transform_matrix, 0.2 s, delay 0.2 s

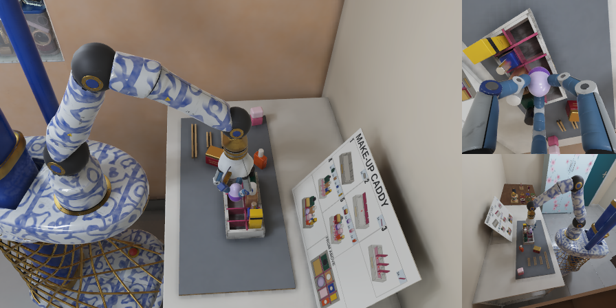R 495 63 108, 3 0 -100, -75 66 -2, 30, tips 0 -23 147, 20 12 146, -19 12 147. Base. Camera 592 -624 1049, -11 65 -76, 98 18 2
matrix: -0.656 -0.754 0.030 0.495 -0.754 0.656 0.004 0.063 -0.023 -0.020 -1.000 0.108; gripper: 0.030; thumb: 0.000 -0.023 0.147; index: 0.020 0.012 0.146; middle: -0.019 0.012 0.147
base: 0.000 0.000 0.000

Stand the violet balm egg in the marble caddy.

matrix: -0.657 -0.753 0.034 0.495 -0.754 0.657 0.004 0.063 -0.025 -0.023 -0.999 0.083; gripper: 0.015; thumb: 0.000 -0.016 0.144; index: 0.013 0.007 0.143; middle: -0.012 0.006 0.143
